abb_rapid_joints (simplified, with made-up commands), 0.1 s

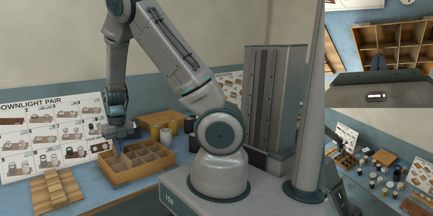R joints 49 32 -30 124 30 32 -10, 173 -393 72, 0 0 -100, -100 2 0, 2. Torso joints 519. Base. Camera 468 363 469, -53 -80 -27, -83 56 -3
MoveAbsJ [48.5,31.5,-30.4,123.9,30.0,32.1,-10.3], v10, fine, tool0;
g_MoveTo 1.9;
Set_torso [518.8];
Set_base [0.0,0.0,0.0];

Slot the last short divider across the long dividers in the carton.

MoveAbsJ [48.2,32.8,-30.8,124.0,32.3,31.5,-12.3], v60, fine, tool0;
g_MoveTo 0.0;
